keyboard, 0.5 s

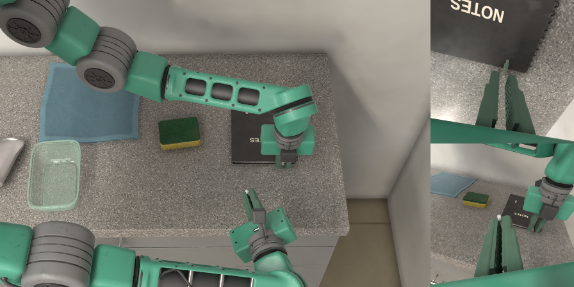R 58 1092 569, -21 24 95, 88 -37 29, 4. L 147 1232 706, 0 100 0, 100 0 0, 11. Camera 1248, -1 85 53, 100 1 0

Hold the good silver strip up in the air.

R> x4 L> d1 f8 s1
